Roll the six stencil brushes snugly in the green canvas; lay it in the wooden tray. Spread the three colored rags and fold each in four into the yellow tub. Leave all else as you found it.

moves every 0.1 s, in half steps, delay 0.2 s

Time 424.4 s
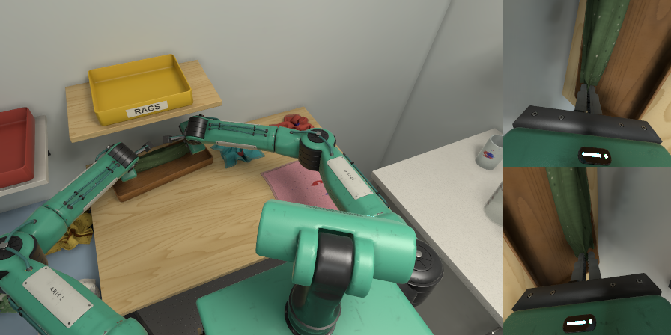C548 R443714476467577554460436566006e550664417 L392714446467578554541563434003e382657327

R511502487 L509500488
R513504483 L511502483
R513504483 L511504483
R511506485498500498500 L511506483498500498500
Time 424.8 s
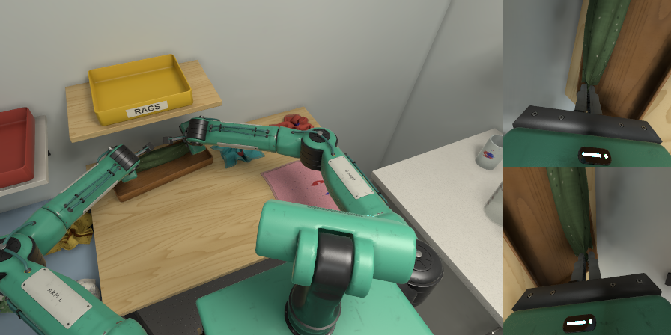C548 R443714475466576556461435565006e552664417 L392713445465575556539566436003e381657326

R509506486 L511506485496500498500
R509506486496500498500 L509504486496500498500
R511506487496500496500 L509506488496500496500
R511506487494500496500 L511508487496500496500
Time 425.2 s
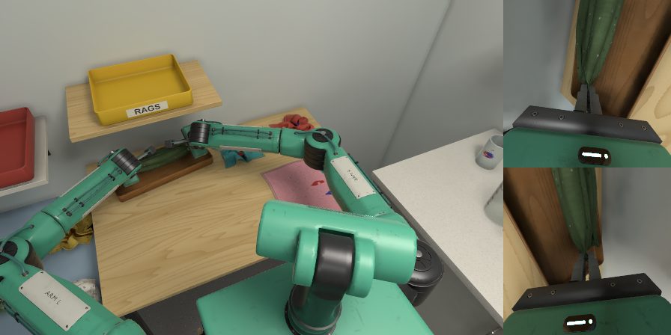C548 R445716472466577555460436565006e554665418 L394715442466577555540564435003e380657325

R509508488492500496500 L511510487494500496500
R507510490492500496500 L509510488492500496500
R508512492494500494500 L507510490492500494500
R508514492494500494500 L506512492492500496500
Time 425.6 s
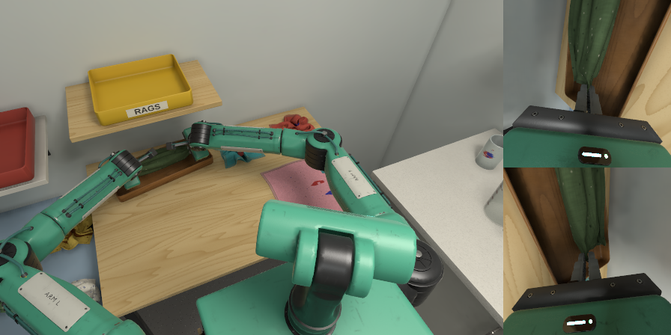C548 R447718469468580551458440568006e555665418 L395717439468579552542561432003e380658324

R506514494492500496500 L506514494494500496500
R504514494492500496500 L504514496494500496500
R502512498494500496500 L502512498494500496500
R502512500496500496500 L500510500494500496500
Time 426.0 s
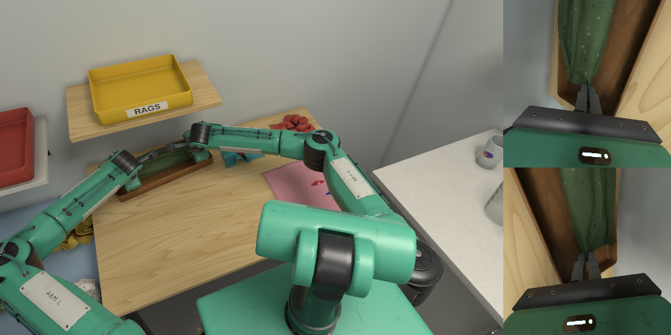C548 R448721468471584547456445571006e553666418 L396720438471583547544555429003e380659325

R502510502496500498500 L500508502
R502506502496500498500 L500506502498500498500e507498512
R500502502e486502495 L502502502e505496512
Re490496496 L502498502498500500500e508502508
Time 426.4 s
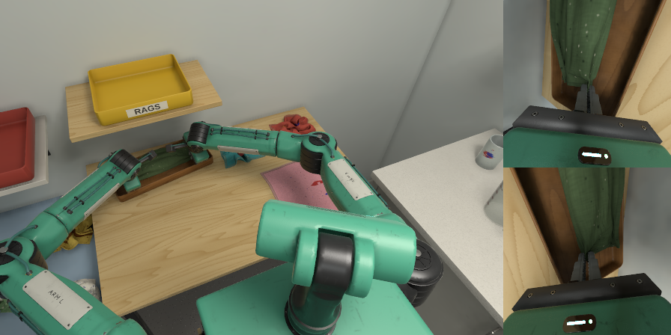C548 R447724468473586543455449573007e551668417 L396723438473586543545551427003e381660326

hold
hold
L502496498
hold
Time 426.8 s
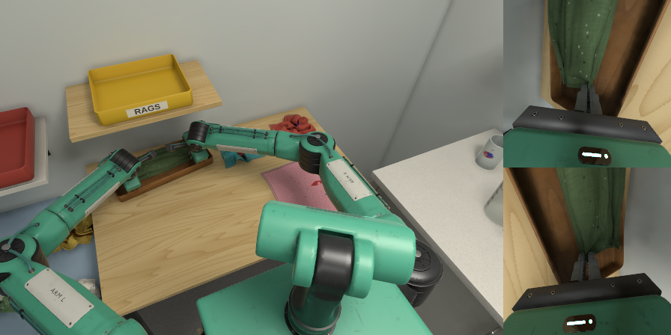C548 R447724469474587542454450574006e550667417 L396724438474587542545550426003e382659327

hold
hold
hold
hold
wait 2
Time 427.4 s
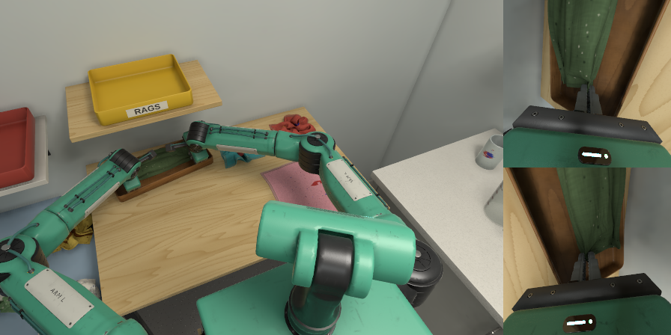C548 R447724469474587542454450574006e550667417 L396724438474587542545550426003e382659327

hold
R502498500502500502500 L502498500502500502500
R502500502 L500500502
R502500504504500502500 L498500504504500502500
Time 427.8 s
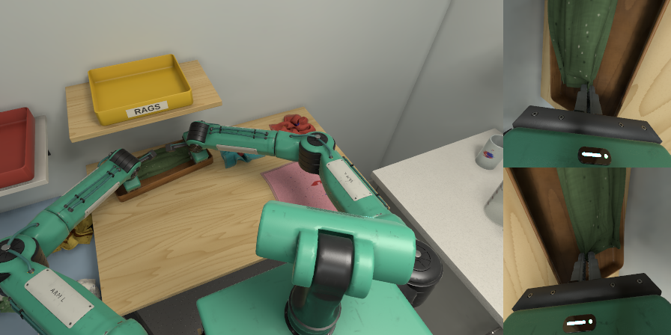C548 R447724469474587542454450574006e550667417 L396724438474587542545550426003e382659327

R498500506504500502500 L498500506504500502500
R498500506504502502500 L498498506504500502500
R498500506 L496498506
R498498506502500502500 L496498506502500502500
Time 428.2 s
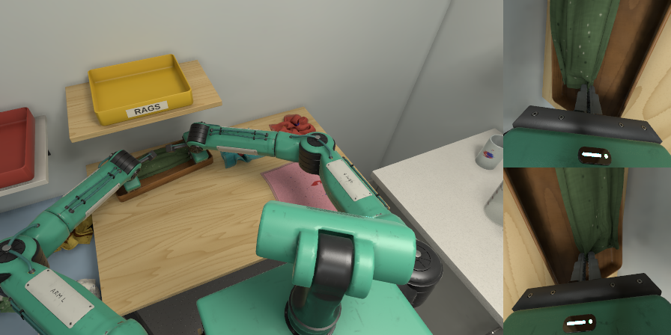C548 R446725470473585545455448572006e550668417 L395724439473585545545552427003e382660327

R498498506 L498498506502500502500
R500498508502500502500 L498498506502500502500
R498498506 L496498506502500502500
R498496506 L496498506
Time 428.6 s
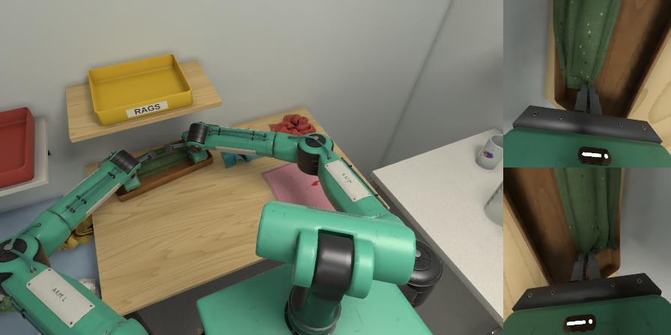C548 R446725471472584546456446572006e549668416 L394724441472584546544554428003e382660328

R498496506 L496498506
R498498508 L496496506
R498498506 L498496506
R498498506 L498498506
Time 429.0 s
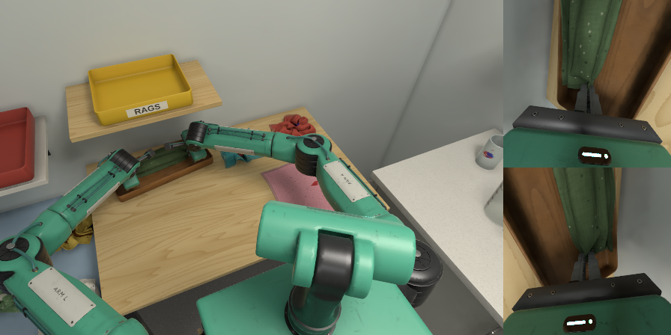C548 R445725473472584546456446572006e548668416 L393724443472584547544555429003e383661329

R500498506 L498498504
R500498504 L498498504
hold
hold
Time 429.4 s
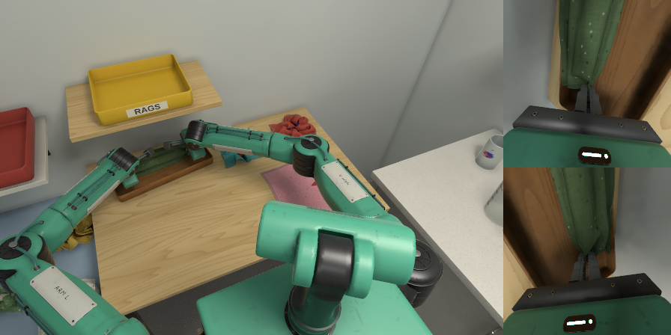C548 R444725475472584546456446572007e546669415 L392724444472584547544555428003e383661330

hold
hold
hold
hold
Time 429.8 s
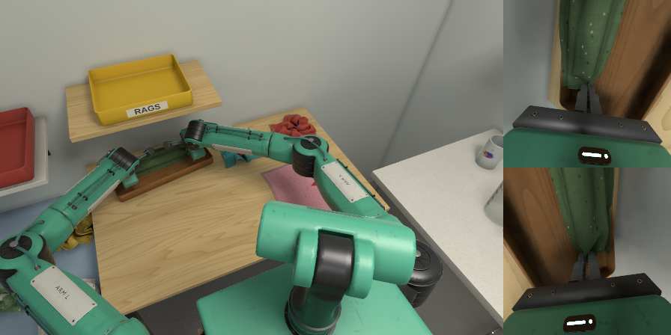C548 R443725475472584546456446572007e546669415 L392724444472584547544555428003e383661330

R502498502502500502500 L500498502
R502498504
R500500504 L498498504502498502500
R498498504502500500500 L498498504
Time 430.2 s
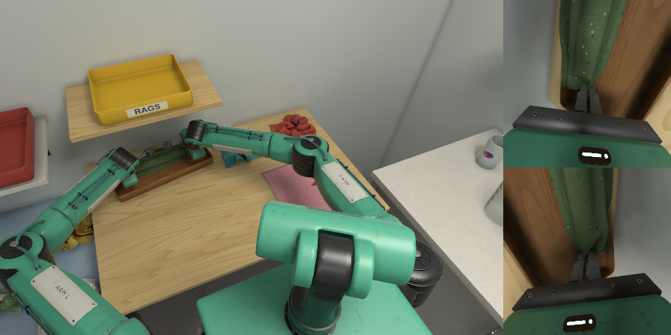C548 R443725475471584547456445571006e546669415 L392724445472584547544555428003e384661330

R500498504 L496498504502500502500
R500498506502500502500 L496498504
R500498506502500502500 L498498504
R500498504 L498498504
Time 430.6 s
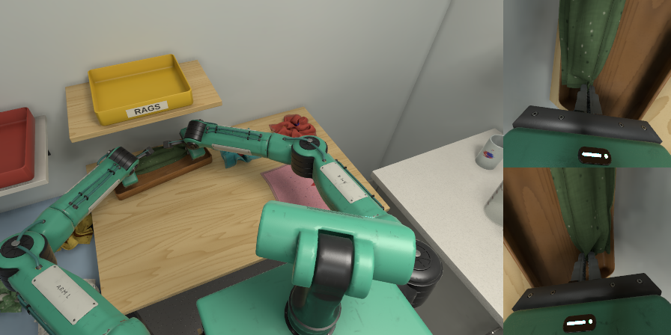C548 R443725477471583548456444571007e545669414 L391724446471583548544556429003e384661331

R500498504 L498498504
R498498504 L498498504
R500498502 L500498504
R502498502 L500496502
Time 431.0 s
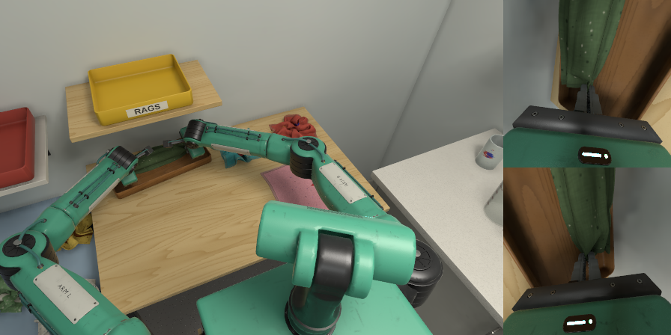C548 R442725478471583548457444570007e544669414 L390724447471583548544556429003e384662331

hold
hold
hold
hold
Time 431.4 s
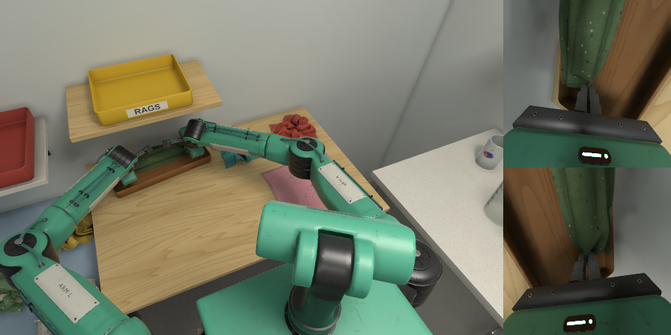C548 R442725478471583548457444570006e543670414 L390724448471583548544556429003e385662332

hold
R506496496498500498500 L504498496
R506496492496500498500 L508498492498500500500
R507494488494500496500 L509496488494500498500
R509494486492500494500 L511496485492500496500
R509494484490500495500 L511496485492500494500
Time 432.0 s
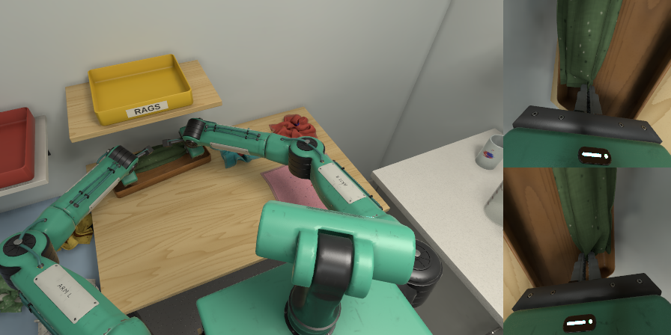C548 R442725477472584546456446571006e543669414 L390724447471584547544555429003e385662331

R511498483490500495500 L511498485492500494500
R511498483490500495500 L511498485490500495500
R511498485490500493500 L511498483490500495500
R511498485490500493500 L511496485490500493500e506492510
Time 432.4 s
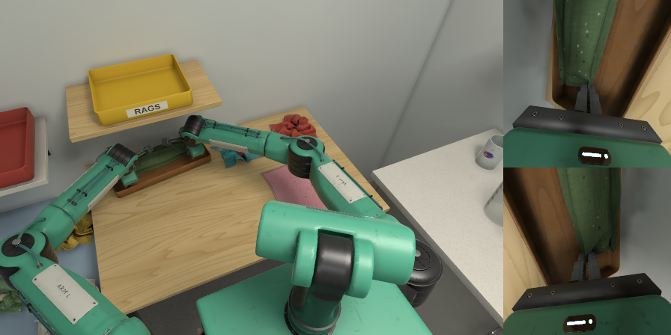C548 R444725474475588540454453575007e542668414 L392724444474587541546549425003e384661331

R511498483488500495500 L511496483488500493500
R511498483488500495500 L511496485488500493500
R513500483490500493500 L513498485488500493500
R511500485490500493500 L511500485488500493500
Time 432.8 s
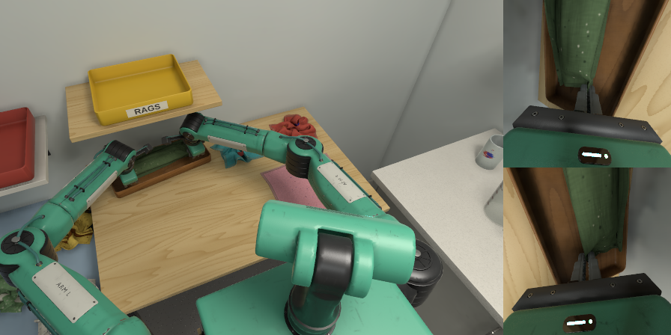C548 R445725472480592532451462579007e541668413 L394724441479592534548540422003e385659332

R511498485488500493500 L511498483488500493500
R511498483488502493500 L511498483488500493500
R511500483488502493500 L511498485488500493500
R511502485488500493500 L511500485488500493500
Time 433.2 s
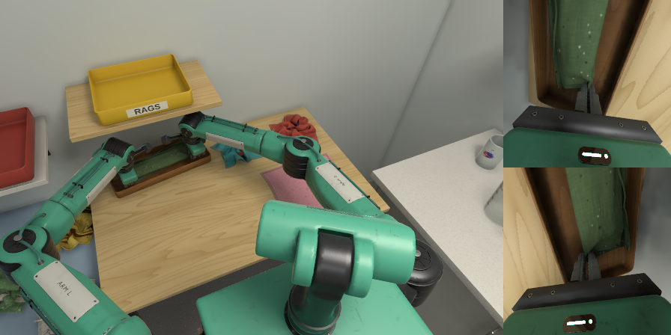C548 R447725469485596524450472582007e539667412 L396724438485596525550529418003e386659333

R513500485488500493500 L511500483488500493500
R513498483492500494500 L511500483490500495500
R511498483494500496500 L511498483492500496500
R511498485494500496500 L511498485494500496500
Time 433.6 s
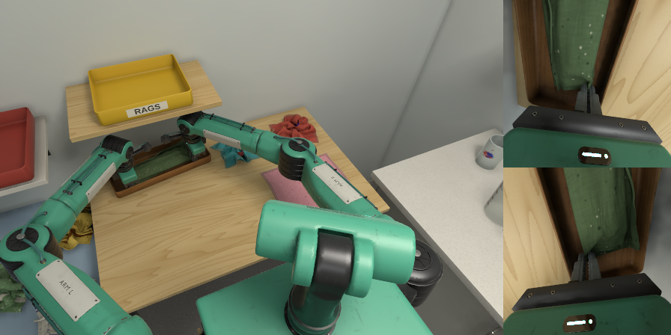C548 R449725466491598515449482584007e536667410 L398725435490598516551519416003e386659334

R511498483 L511500483494500498500
R511498483 L511500483
R513498485e510498507 L511498483
R513498485e506496508 L509498486
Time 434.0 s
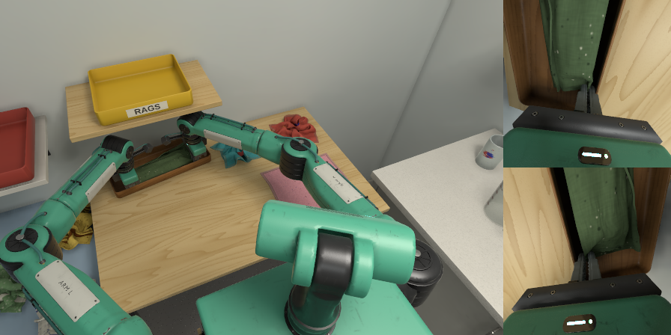C548 R451725463493599512448486584007e537667411 L400725432492599512552515416003e386660334

R509498486 L509498486e498496496
R507498490498500500500 L509498490500500498500
R508498494 L508498492
R506498494
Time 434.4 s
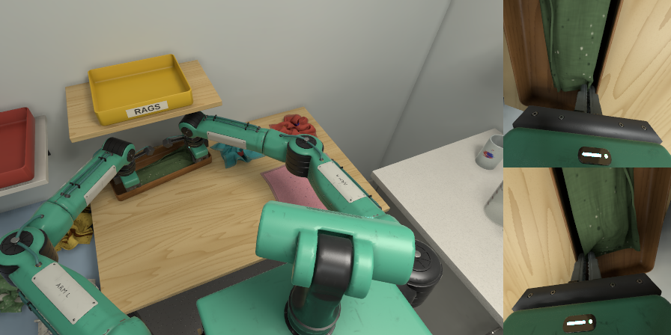C548 R452726460493599512448486584007e541667413 L401725429492599512552515416003e385659332

hold
hold
hold
R504498498502500500507 L502500498500500502510
L502500498500500502509
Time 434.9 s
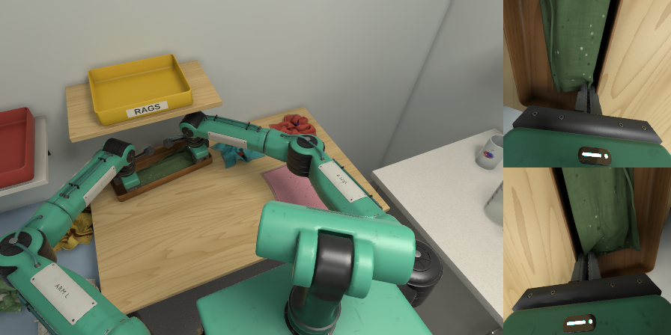C548 R453726459493599512448486584007e542667413 L402725428493599512552514416003e384659331

hold
R502498500
L502496500
R500492502504500504500 L500492504504500502500
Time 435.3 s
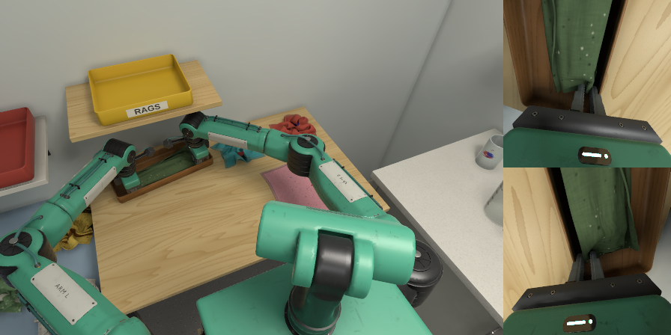C548 R453726459493599512448486584014e542667414 L402725428492599512552514416012e384659331

R496488508510500507500 L498486508508500504500
R497480512517500511500 L496480510514500509500
R495474512523500513500 L495478510521500513500
R493476510523500515500 L495476510523500515500
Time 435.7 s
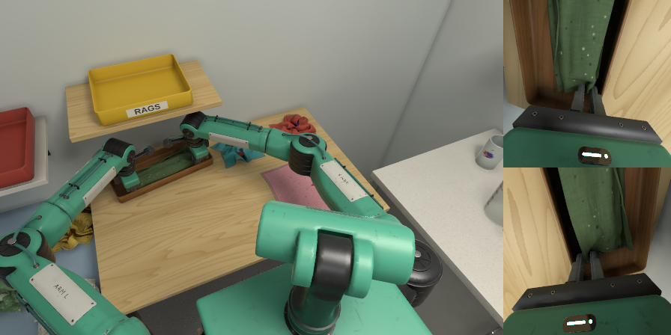C548 R452724461490598517449480583014e543666414 L401724430490598516551519416012e384658331

R491480512521500513500 L495478512523500513500
R491488514514500509500 L493484514516500509500
R491492518 L491492516508500506500
R489496521502500502500 L491494520
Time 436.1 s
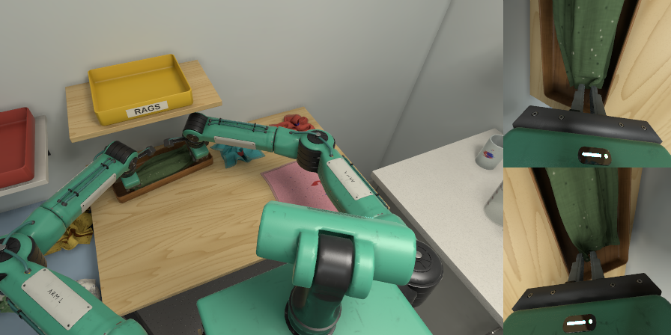C548 R450720464481593533452462579014e549665416 L399719432481593532549537421012e382657327

R487496521504500502500 L491496520502500502500
R487496519 L491494518504500502500
R489496519504500502500 L489494517504500504500
R493496514 L493496514
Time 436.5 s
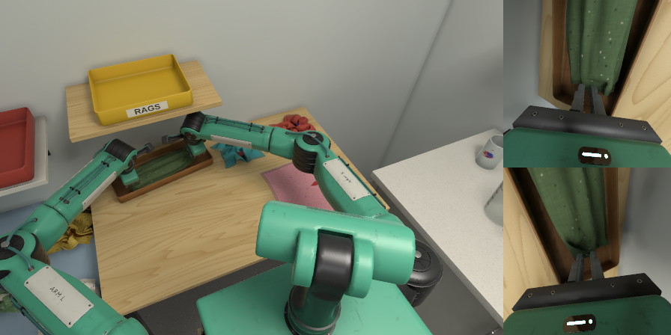C548 R447719469479591535452459578014e546665415 L397719437479591534548540422012e382657328

R496498510502500502500 L496498510e509500512
R500498506 L500498506502500500500e506498508
hold
hold
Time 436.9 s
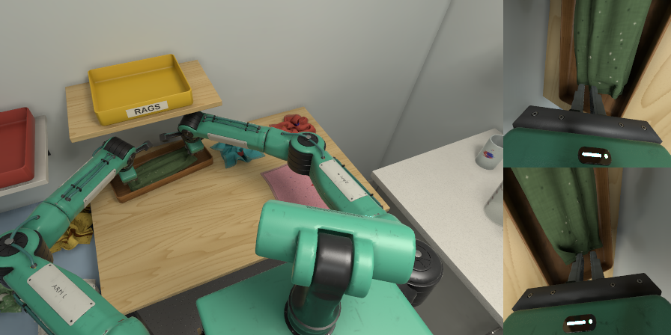C548 R444719472478591536453458577014e542665414 L395719440478591536547542423012e384657330

hold
hold
R510496500 L508496502 B500501501
R522496505500502500500 L520496507500502500500 B501503504
R538498508500504500500 L535498512500504500500 B503505508
